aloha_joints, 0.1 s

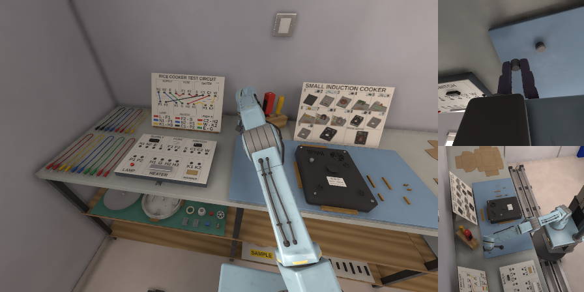R joints -24 62 -27 40 -6 97 -23, 732 188 67, 0 0 -100, 0 -100 0, 14. Torso joints 404. Base. Camera 23 198 598, 74 12 -67, 16 -99 0
[-0.414, 1.085, -0.464, 0.703, -0.105, 1.696, -0.398, 0.20, 0.404, 0.000, 0.000, 0.000]

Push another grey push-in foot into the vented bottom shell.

[-0.434, 0.978, -0.464, 0.912, -0.077, 1.579, -0.407, 0.00, 0.404, 0.000, 0.000, 0.000]
